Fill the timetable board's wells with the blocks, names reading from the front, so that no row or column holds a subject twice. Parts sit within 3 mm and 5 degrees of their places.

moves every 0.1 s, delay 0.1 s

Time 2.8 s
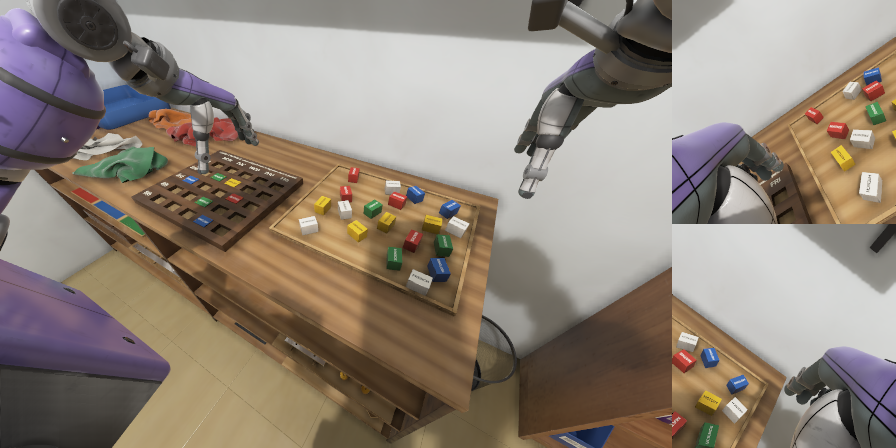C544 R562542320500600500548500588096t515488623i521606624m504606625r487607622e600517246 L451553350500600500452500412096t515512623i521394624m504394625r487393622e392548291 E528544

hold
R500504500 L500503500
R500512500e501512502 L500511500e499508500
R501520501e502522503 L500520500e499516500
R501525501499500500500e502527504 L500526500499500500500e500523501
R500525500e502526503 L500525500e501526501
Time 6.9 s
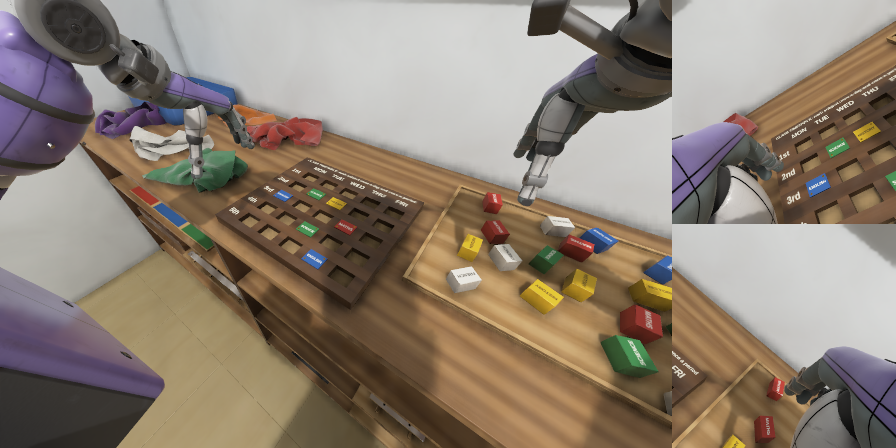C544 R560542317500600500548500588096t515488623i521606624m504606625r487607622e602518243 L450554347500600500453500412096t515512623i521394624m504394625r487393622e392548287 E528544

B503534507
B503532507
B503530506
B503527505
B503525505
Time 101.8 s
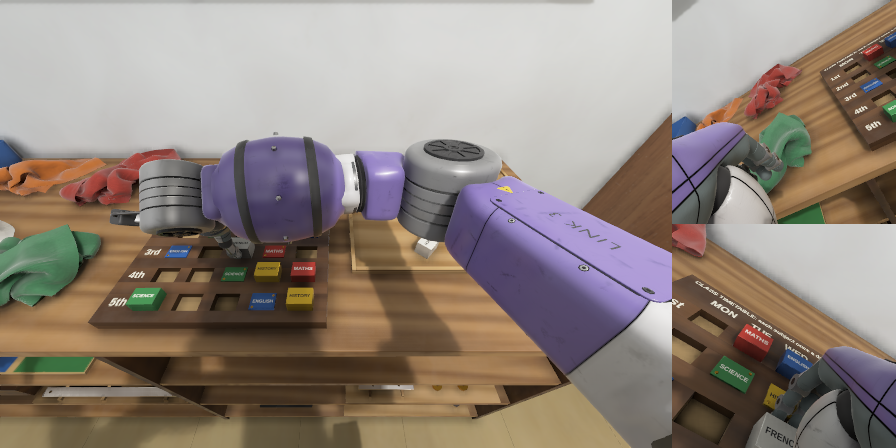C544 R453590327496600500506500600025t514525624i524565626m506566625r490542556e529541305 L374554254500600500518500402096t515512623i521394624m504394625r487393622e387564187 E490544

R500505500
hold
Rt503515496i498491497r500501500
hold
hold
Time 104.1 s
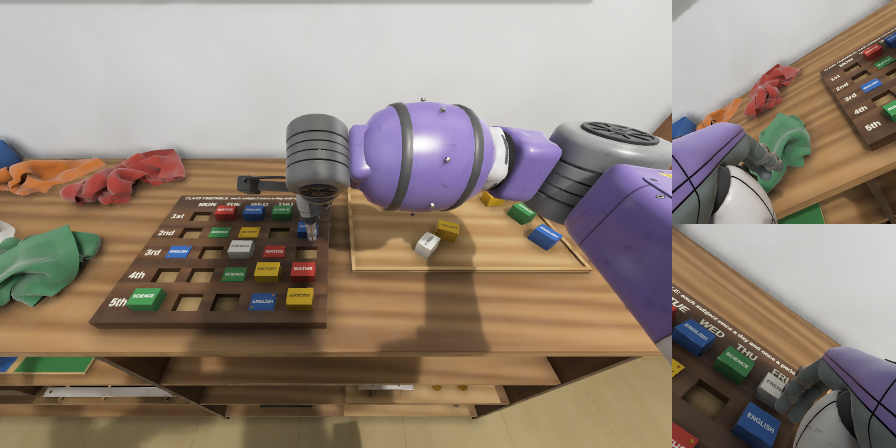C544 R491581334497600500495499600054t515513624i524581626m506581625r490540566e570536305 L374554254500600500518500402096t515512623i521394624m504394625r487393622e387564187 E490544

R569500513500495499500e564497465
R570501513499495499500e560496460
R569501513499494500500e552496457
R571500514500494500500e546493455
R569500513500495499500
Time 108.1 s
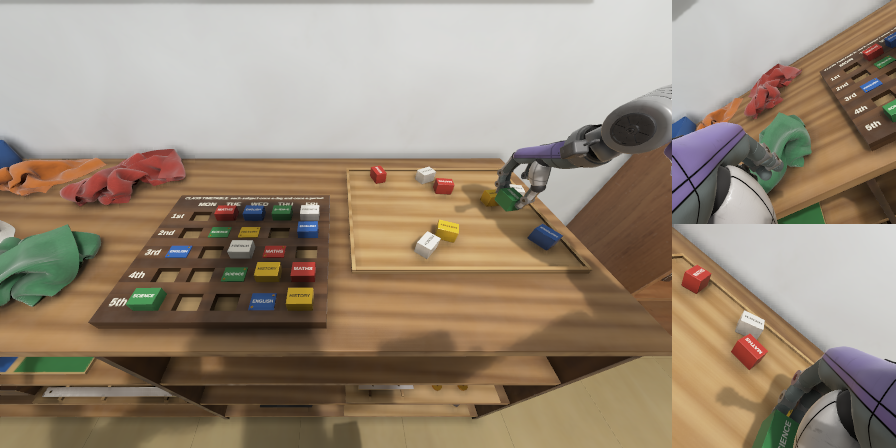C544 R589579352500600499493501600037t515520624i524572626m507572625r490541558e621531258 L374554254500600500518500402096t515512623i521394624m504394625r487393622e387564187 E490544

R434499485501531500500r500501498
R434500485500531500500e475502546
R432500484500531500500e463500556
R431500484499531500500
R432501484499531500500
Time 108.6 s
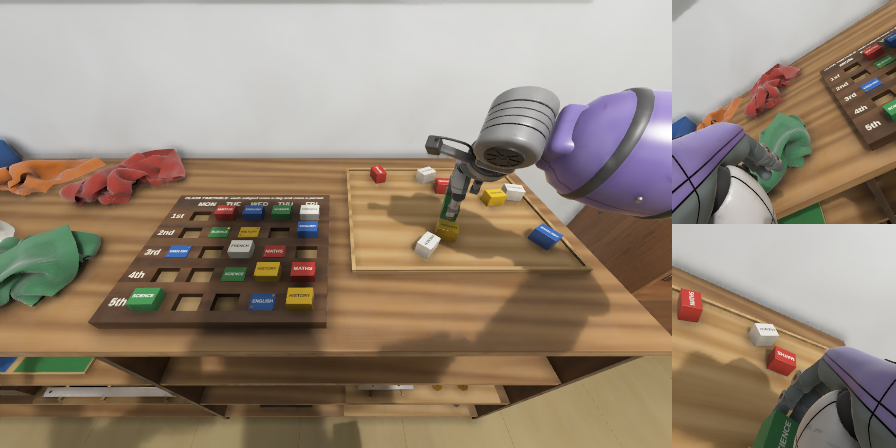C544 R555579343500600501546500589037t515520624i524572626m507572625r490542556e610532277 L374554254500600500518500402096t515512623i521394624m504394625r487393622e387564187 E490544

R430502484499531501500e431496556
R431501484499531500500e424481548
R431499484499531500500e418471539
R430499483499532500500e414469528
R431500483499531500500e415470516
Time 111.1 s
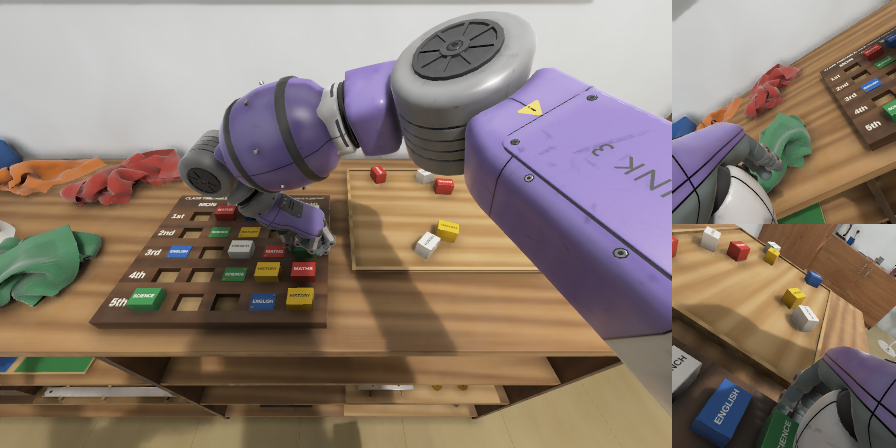C544 R484592327499600503600501498037t516520624i524572626m507572625r490543556e524518304 L374554254500600500518500402096t515512623i521394624m504394625r487393622e387564186 E490544

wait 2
Rt501508499i500495499m499497499
R500502500t500501500i500499500m500499500
Rt500499500i500501500m500501500
R500500500t500499500i500502500m501502500
R500498500t500498500i500503500m500503500
R500496500t500498500i500503500m500503500
R500490500t500496500i500506500m500505500r500499503
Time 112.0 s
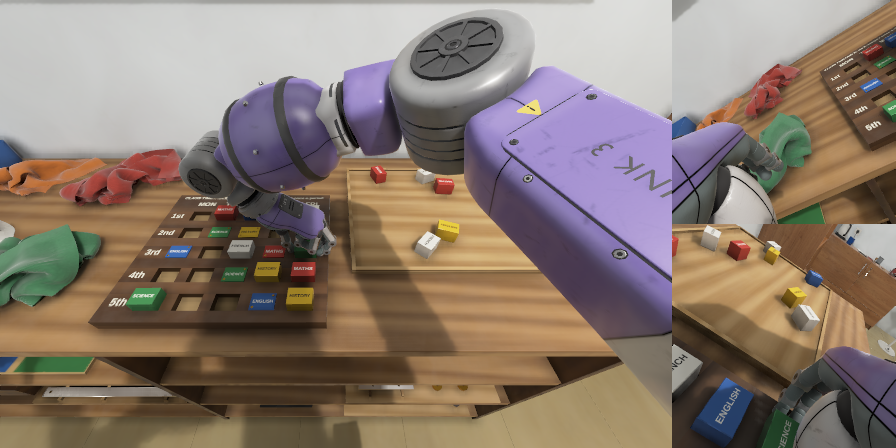C544 R484592327499600503600501498042t515517624i524574626m507574625r490543556e524517304 L374554254500600500518500402096t515512623i521394624m504394625r487393622e387564186 E490544

R501484500t500498500r500499505e507496501
R506479501500499500500i500503500r500499505e511487500
R514479502500497500500r500499505e514478499
R528484503499495500500r500499505e526475500
R542491503499492500500r500499504
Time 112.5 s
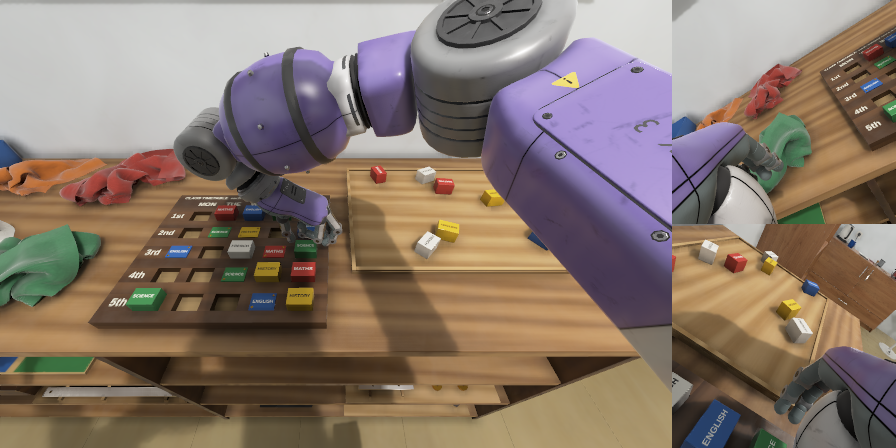C544 R487584327499600504600501500050t515514624i524579626m507579625r490542561e528512304 L374554254500600500518500402096t515512623i521394624m504394625r487393622e387564186 E490544

R557496505499489500500r500499503
R564499505499488499500
R568500506499488499500
R568500506499489499500
R569500506500490500500
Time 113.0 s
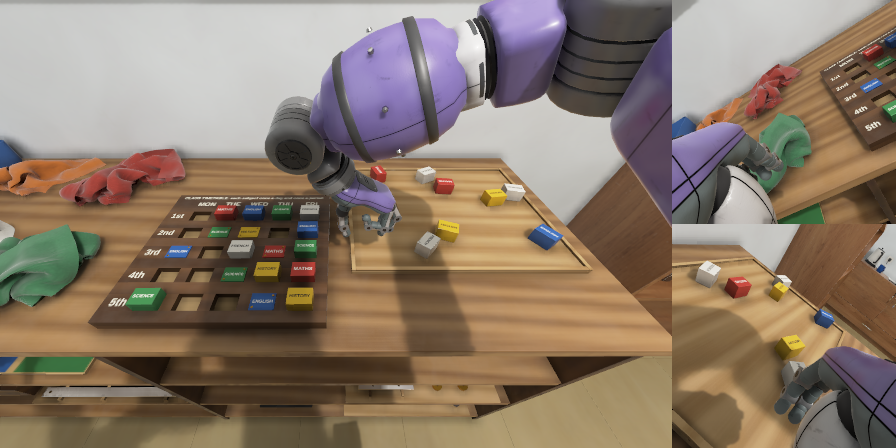C544 R516581329499600502598501519050t515514624i524579626m507579625r490540566e556504304 L374554254500600500518500402096t515512623i521394624m504394625r487393622e387564186 E490544

R569500505500490500500
R568500505499491499500e566512474
R568500506499491499500e565522469
R567501506500492499500e562526463
R569501506500493499500e558529457
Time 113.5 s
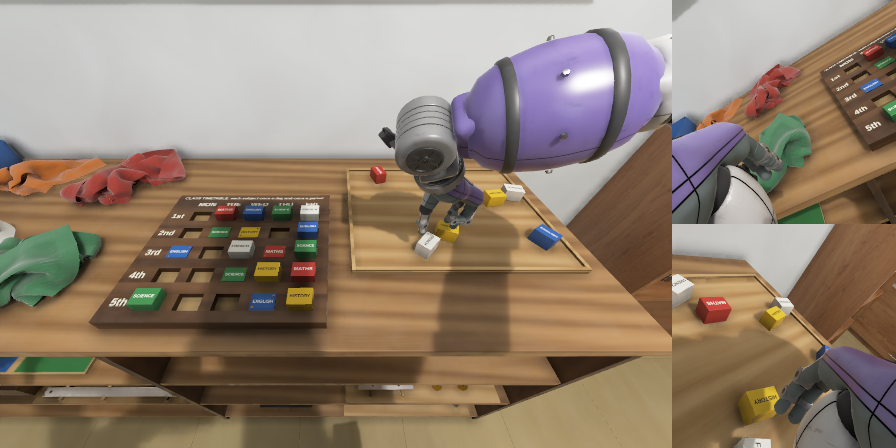C544 R551582333498600501593502536050t515514624i524579626m507579625r490540566e592509291 L374554254500600500518500402096t515512623i521394624m504394625r487393622e387564186 E490544

R568500505500494499500e548527455
R569500506500494499500e541528454
R569500506500495499500
R567500506500496499500
R561503505500496499500
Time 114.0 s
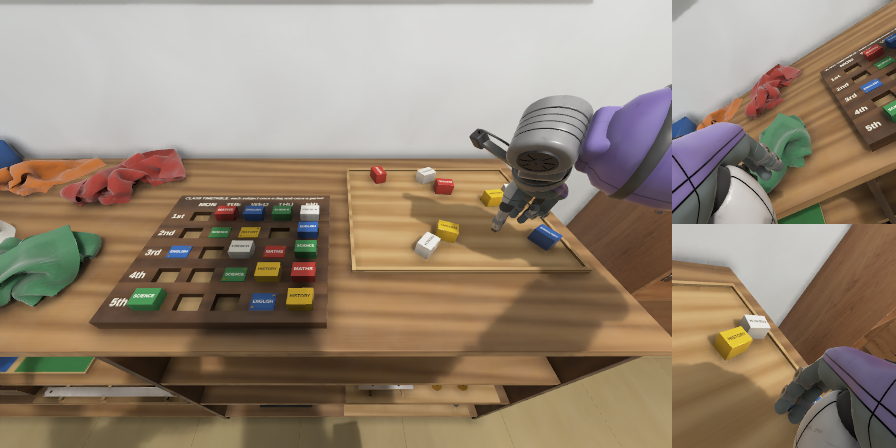C544 R587582336499600500588501547050t515514624i524579626m507579625r490540566e616523268 L374554254500600500518500402096t515512623i521394624m504394625r487393622e387564186 E490544

R552505504
R536508503501498499500
R521510502
R509507502
R502503501
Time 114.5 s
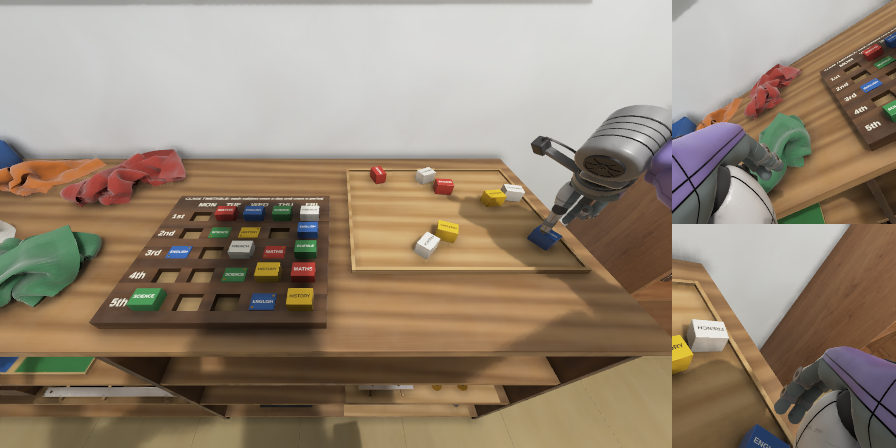C544 R610585337500600500586500551050t515515624i524579626m507579625r490540566e622529256 L374555254500600500518500402096t515512623i521394624m504394625r487393622e388564186 E490544

hold
hold
R499510500t500503500i500497500m500497500
R499519500t500505500i500495500m500495500
R500520500t500505500i500495500
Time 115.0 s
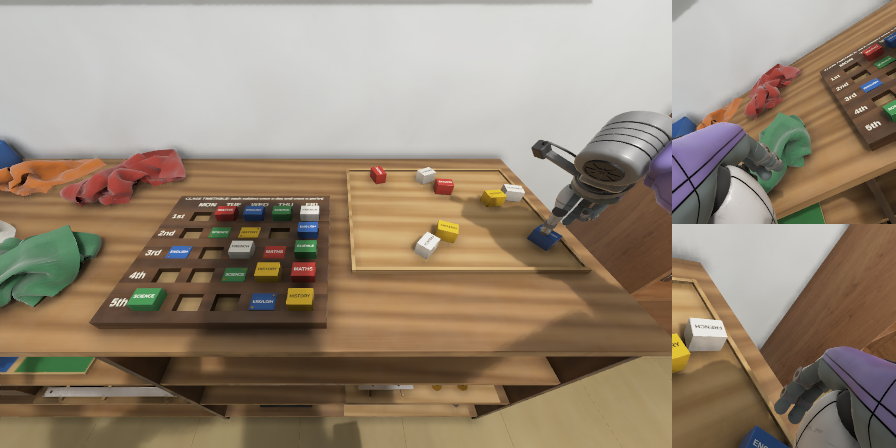C544 R611587338500600500586500551049t515515624i524579626m507579625r490540566e622529256 L374555254500600500518500402096t515512623i521394624m504394625r487393622e388564186 E490544

R500515499t500504500i500494500m500495500
R500508500t500504500i500494500m500495500
Rt500504500i500494500m500495500
Rt500504500i500494500m500495500
Rt500504500i500494500m500495500
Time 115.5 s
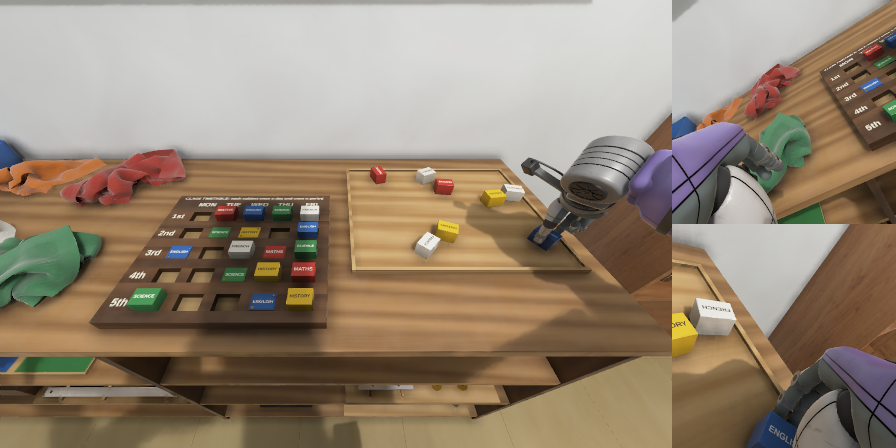C544 R611594337500600500586500551033t515522624i524570626m507570625r490540566e621530257 L374555254500600500518500402096t515512623i521394624m504394625r487393622e388564186 E490544

Rt500504500i500494500m500495500
Rt499500500i500498499m500495500
Rt500504499i499497499m500499500
Rt501510498i499495499m499498499r500500498
R500498500t502516496i499493498m499496497r500500497
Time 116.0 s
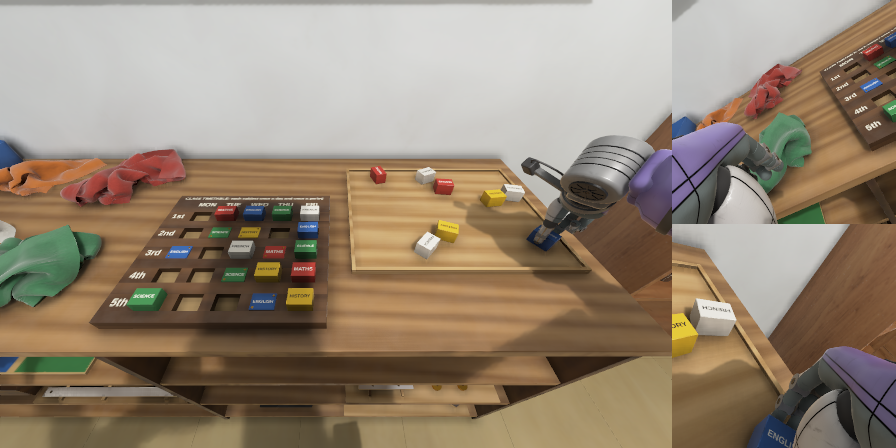C544 R611593337500600500586500551027t515522625i524565625m507565626r490540566e621530257 L374555254500600500518500402096t515512623i521394624m504394625r487393622e388564186 E490544

R500489500t501516496i499492498m499494497
R499478500t501516496i499491497r500500497
R494471499500499500500m500493498r500500497
R486472498499498500500
R471478496499495500500r500500497
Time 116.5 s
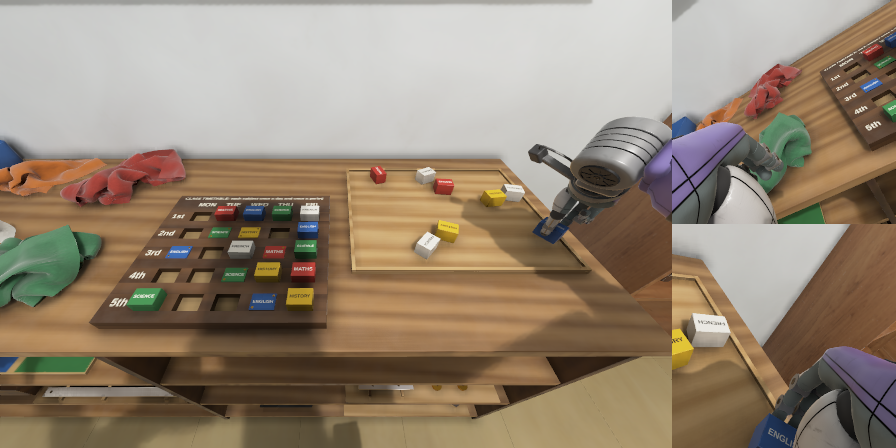C544 R610586337500600501586500551025t515525624i524564625m506566625r490540561e622529256 L374555254500600500518500402096t515512623i521394624m504394625r487393622e388564186 E490544

R456486494500493500500
R442493492500490500500r500501497
R433498491500489500500e488488526 Le499500500
R430501491499489500500e483485533
R430500491499489500500r500501499e478484537
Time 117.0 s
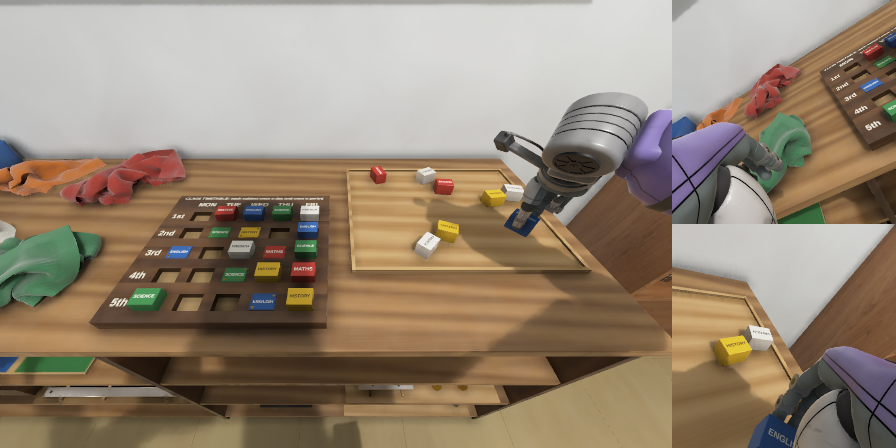C544 R586579334500600501578500563025t515525624i524564625m506566625r490541557e618525263 L374554254500600500518500402096t515512623i521394624m504394625r487393622e387564186 E490544

R428501491499488501500e473486540
R428500491500488501500e466485542
R428500491500488501500r499501499e459486543
R429500490500488501500e454487541
R429500490499488501500e449491539
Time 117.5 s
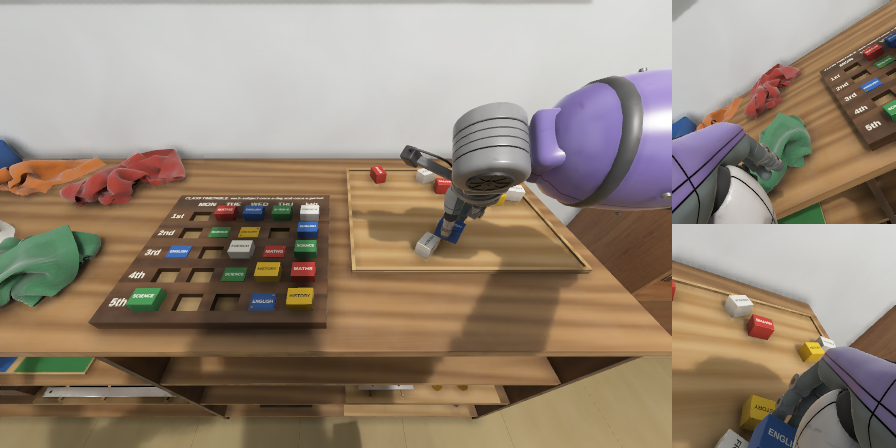C544 R549579329500600500564499577025t515525624i524564625m506566625r490542556e603517284 L374554254500600500518500402096t515512623i521394624m504394625r487393622e387564186 E490544

R430500491499488500500e447491535
R428500491500488500500e440494532
R428500490500488501500e439496526
R429499490500488501500e440497520
R429499491500488501500e439500515
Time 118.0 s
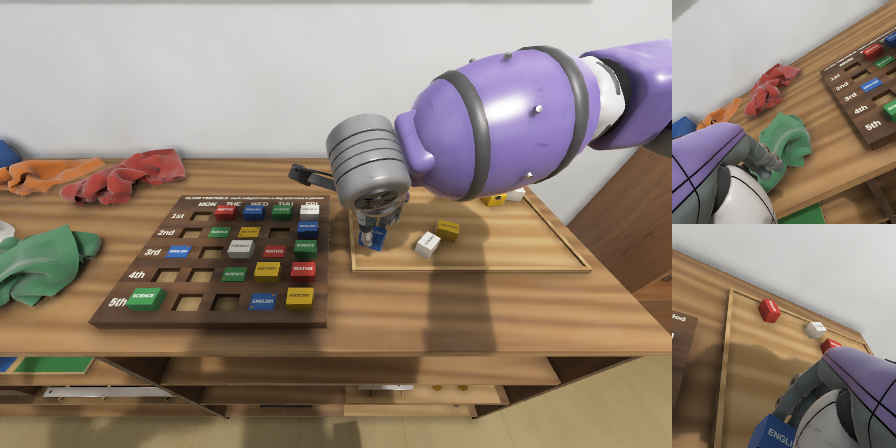C544 R512579324500600500546500589025t515525624i524564625m506566625r489543556e574513302 L374554254500600500518500402096t515512623i521394624m504394625r487393622e387564186 E490544

R430500491500489501500e438500509
R429500491500488501500
R430500491500488501500
R429500490500488501500t503515497e441505495
R429500490501488501500e441504490
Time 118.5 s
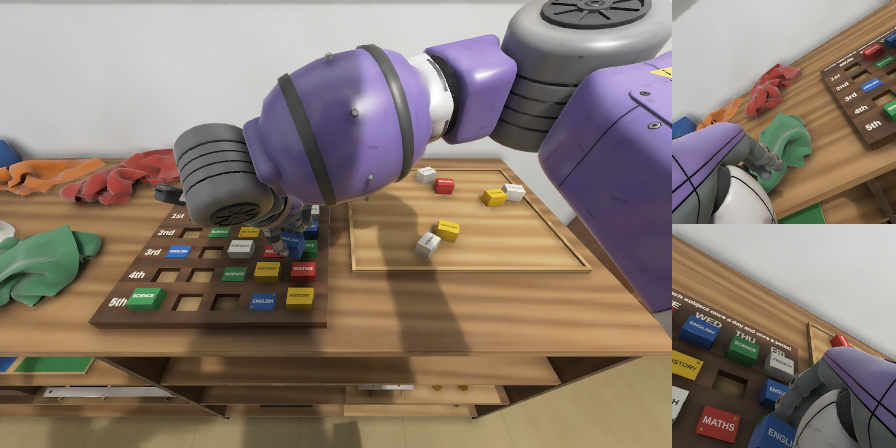C544 R475579319500600499526501596025t515525624i524564625m506566625r489543556e541514306 L374554254500600500518500402096t515512623i521394624m504394625r487393622e387563186 E490544

R430500491501488501500e445517489 Le500499500
R439504493500490501500e456533490
R448511494500491501500e462540489
R465518497501494501500e474532490
R479521498501496500500e483525492
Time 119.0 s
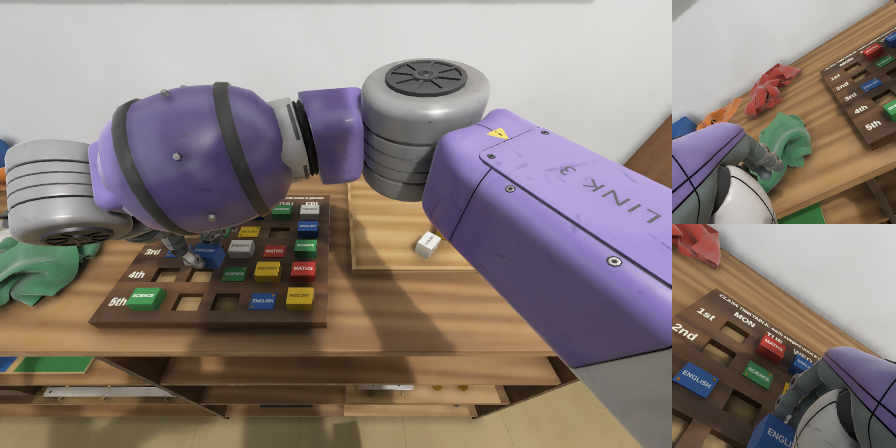C544 R441581314500600499507501600025t516524625i524564625m506565625r489543556e515525301 L374554254500600500518500402096t515512623i521394624m504394625r487393622e387563186 E490544

R491515500t501516496m500494498
hold
R501500502501500501500
hold
hold
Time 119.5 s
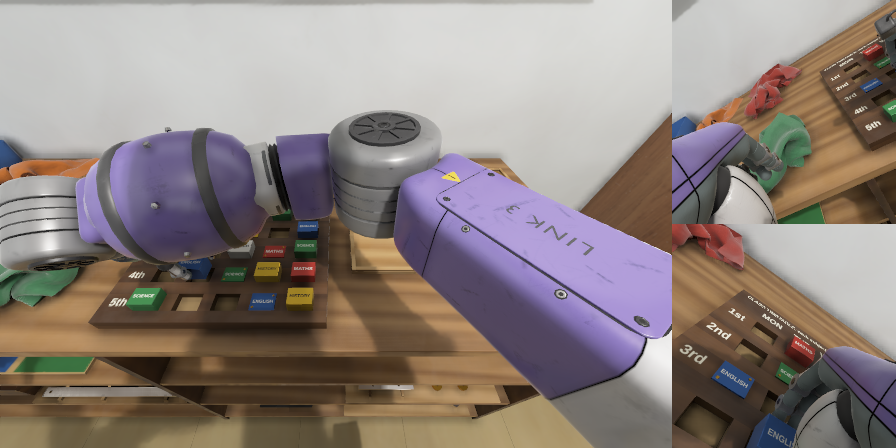C544 R436587314500600500504500600025t515525625i524564625m507565625r489543556e510532299 L374554254500600500518500402096t515512623i521394624m504394625r487393622e387564186 E490544

R500501500
R500503500
R500505500500500499500
R500505500
R500506500e499507499
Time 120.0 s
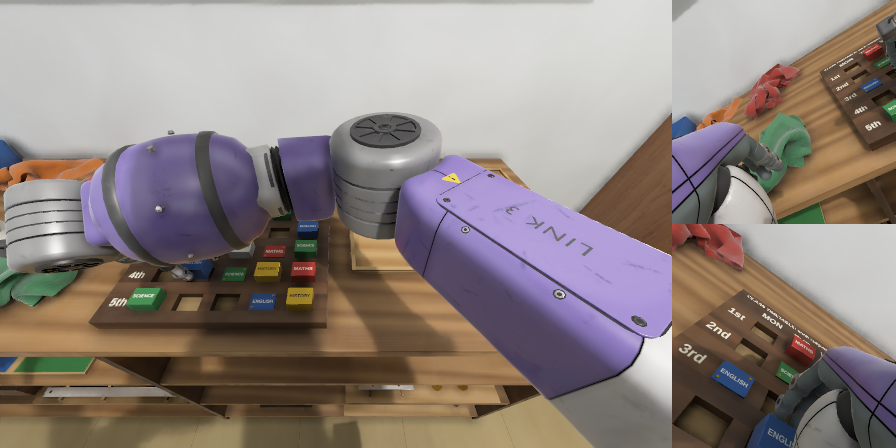C544 R436588314500600500504500600025t515525625i524564625m507565625r489543556e510533299 L374554254500600500518500402096t515512623i521394624m504394625r487393622e387564186 E490544

R500506500e502510500
R500506500e502510500
R500506500e502508500
R500505500e502506500
Re501504500
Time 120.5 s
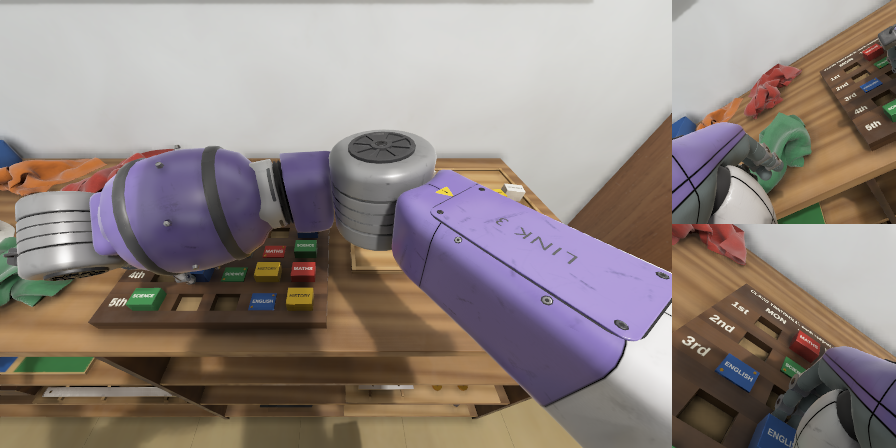C544 R436591314500600500504500600025t515525625i524564625m507565625r489543556e510537298 L374554254500600500518500402096t515512623i521394624m504394625r487393622e387564186 E490544

hold
R500500500
hold
Rt501511498i499494499m500496499
R500501500t500503500i500498500m500499500
Rt500499500i500501500m500501500
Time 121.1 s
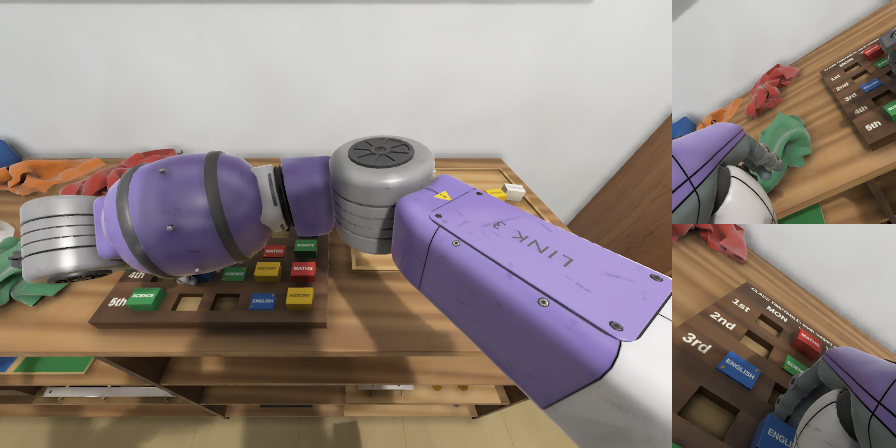C544 R436592314500600500504500600025t515524625i524564625m507565625r489543556e510537298 L374554254500600500518500402096t515512623i521394624m504394625r487393622e387563186 E490544

Rt500499500i500501500m500501500
R500500500t500498500i500502500m500502500
R500498500t500498500i500503500m500503500
R500494500t500494500i500508500m500507500r500499502
R500488500t500495500i500508500m500507500r500499505
R502483501t500497500
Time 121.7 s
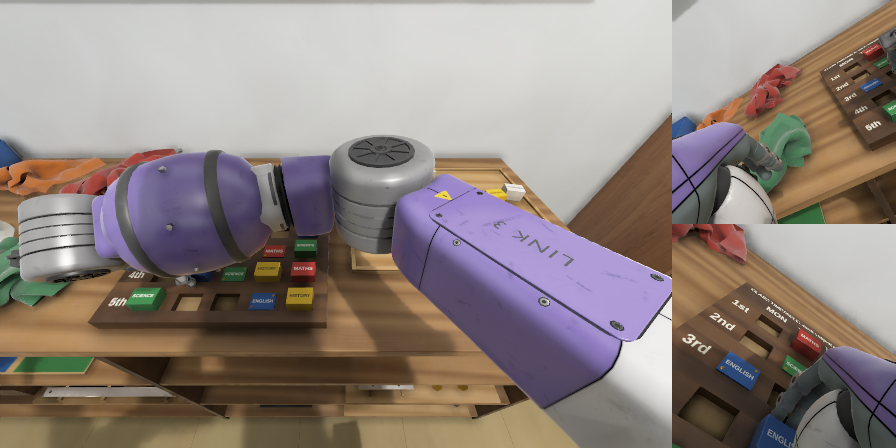C544 R436591314500600500504500600034t515520625i524569626m507570625r489543556e510537298 L374554254500600500518500402096t515512623i521394624m504394625r487393622e387563186 E490544

R507481503500499500500r501499505
R515482505t500501500i499501500r501499505
R528486510500499500500
R541492515499499500500r500499503e542494517
R555497520499499500500e555495518
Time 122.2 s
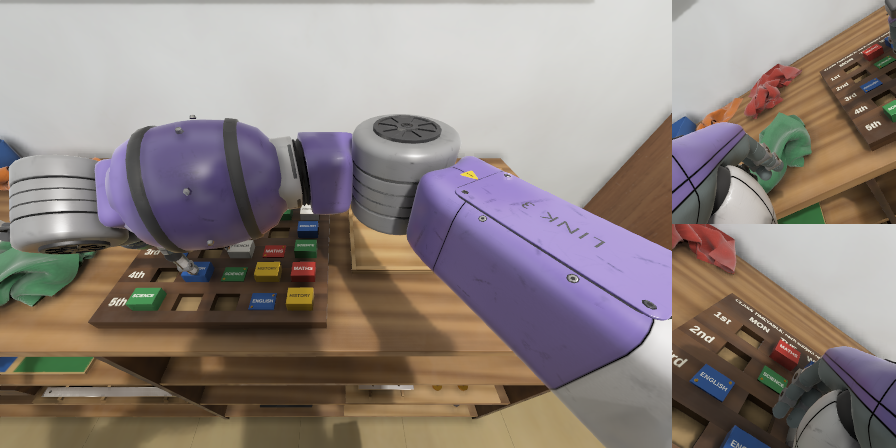C544 R442582316500600500503500600042t515518625i524575626m507575625r490541564e517533302 L374554254500600500518500402096t515512623i521394624m504394625r487393622e387563186 E490544

R562499522500498500500e563497515
R567500523500498499500e570499511
R567500523499498499500e569499504
R566500523499498499500e569499497
R567500524500498500500e569498491
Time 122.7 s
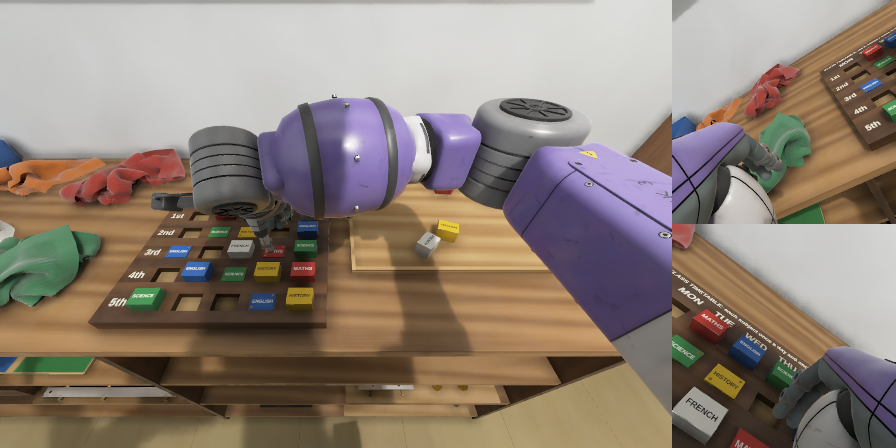C544 R473581327500600500499500600042t515518625i523575626m507575625r490540566e549532308 L374554254500600500518500402096t515512623i521394624m504394625r487393622e387564186 E490544

R567501523500498500500e566499485
R568500524e566499479
R565499523500498500500e560499474
R567500523e556499470
R566500523500498500500e549499468
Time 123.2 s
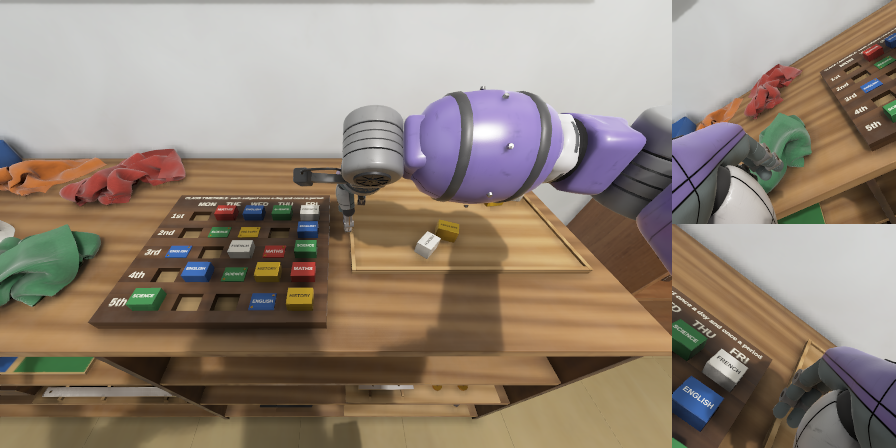C544 R508581339500600500496500600042t515518625i523575626m507575625r490540566e584531300 L374554254500600500518500402096t515512623i521394624m504394625r487393622e387564186 E490544

R566500524500498500500e543499467
R566500523500498500500e537499467
R566501523500498500500
R567500523500498500500
R565500523
